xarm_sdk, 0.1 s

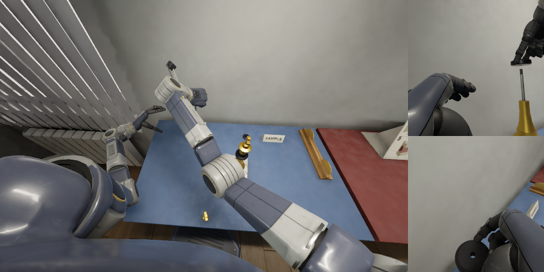R 602 202 1051, 48 31 -82, 54 -84 0, 31, tips 15 16 124, 16 79 125, 6 45 63, -11 43 56, -22 42 51. L 521 370 943, 47 -76 -45, -70 -1 -71, 96, tips 15 12 123, 21 -106 124, 4 -106 125, -13 -107 122, -28 -104 102. Base. Head 16 54. Camera 104 23 1474, 57 16 -81, 27 -96 0
right.set_servo_cartesian([602.1, 202.3, 1050.8, 179.9, -34.9, 32.7])
right.set_gripper_position(275)
right.move_thumb(15.2, 15.8, 124.1)
right.move_index(15.6, 78.6, 125.4)
right.move_middle(6.4, 45.2, 62.9)
right.move_ring(-10.5, 43.1, 55.7)
right.move_little(-22.1, 41.6, 51.2)
left.set_servo_cartesian([520.7, 370.0, 942.8, -122.1, -32.5, -129.8])
left.set_gripper_position(850)
left.move_thumb(15.0, 12.0, 123.1)
left.move_index(21.1, -105.7, 124.2)
left.move_middle(4.0, -106.2, 125.3)
left.move_ring(-12.5, -106.9, 121.5)
left.move_little(-28.2, -104.4, 102.2)
base.move(0.0, 0.0, 0.0)
head.move(15.5, 53.5)

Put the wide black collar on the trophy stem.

right.set_servo_cartesian([601.3, 204.1, 1041.9, 179.9, -35.0, 32.8])
right.set_gripper_position(139)
right.move_thumb(18.2, 33.8, 121.1)
right.move_index(17.2, 60.5, 122.3)
right.move_middle(6.4, 44.5, 62.7)
right.move_ring(-10.7, 43.4, 55.4)
right.move_little(-21.4, 40.8, 51.5)
left.set_servo_cartesian([521.0, 370.1, 942.6, -122.1, -32.5, -129.8])
base.move(0.1, -0.1, 0.0)
